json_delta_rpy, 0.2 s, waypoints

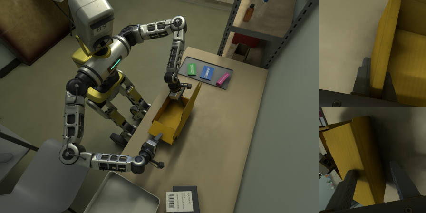R 470 -186 56, 0 84 -54, 0 -54 -84, 52. L 474 108 22, 41 1 -91, 1 -100 0, 9. Base. Camera 654 -424 908, -28 42 -86, 87 49 -5

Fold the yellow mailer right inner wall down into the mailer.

{"right": {"position": {"x": -1.4, "y": 15.0, "z": 12.3}, "rotation": {"roll": -1.4, "pitch": -0.1, "yaw": 0.5}}, "left": {"position": {"x": 0.8, "y": -0.5, "z": -0.8}, "rotation": {"roll": 0.1, "pitch": -1.0, "yaw": -0.1}, "grip": 0.00}}
